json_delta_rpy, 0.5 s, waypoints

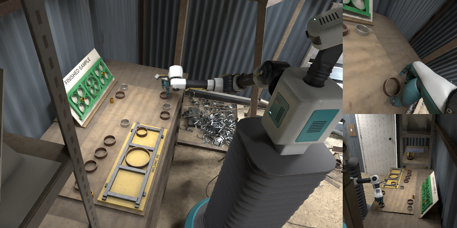R 387 -619 65, 0 -1 -100, 18 -98 1, 45, tips 15 5 124, 15 88 125, 6 43 74, -10 41 65, -22 39 60. Base. Camera 602 598 959, -16 -73 -66, -99 14 9

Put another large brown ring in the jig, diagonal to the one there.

{"arm": {"position": {"x": 1.4, "y": 0.6, "z": -22.7}, "rotation": {"roll": -0.1, "pitch": -0.6, "yaw": -0.1}, "thumb": {"thumb_x": 0.0, "thumb_y": 0.7, "thumb_z": 0.0}, "index": {"index_x": 0.1, "index_y": -0.1, "index_z": 0.0}, "middle": {"middle_x": 0.0, "middle_y": 0.2, "middle_z": -0.3}, "ring": {"ring_x": 0.0, "ring_y": 0.0, "ring_z": -0.1}, "little": {"little_x": 0.4, "little_y": 0.1, "little_z": -0.5}}}
